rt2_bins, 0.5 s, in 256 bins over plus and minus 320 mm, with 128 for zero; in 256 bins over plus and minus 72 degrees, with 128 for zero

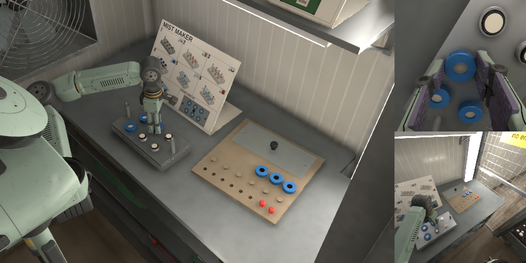R 650 123 66, 0 0 -100, -83 -56 0, 42. Camera 33 -721 1074, 49 50 -71, 71 -70 0

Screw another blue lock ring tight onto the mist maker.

0 128 128 128 128 128 27 177
